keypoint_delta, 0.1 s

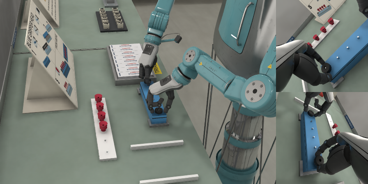R 57 748 1248, 0 100 0, -47 0 -89, 5, tips 4 32 124, 26 60 125, 6 44 69. L 92 749 1059, 0 100 0, 100 0 8, 17, tips 15 -25 124, 15 -69 125, 7 -43 75. Base. Camera 805, 2 54 84, 100 -3 0

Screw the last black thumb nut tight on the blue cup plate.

R500500500498500495503500504t512508497i493494497m500500499 L500500500504500501495500500t501500500i501500500m500500500
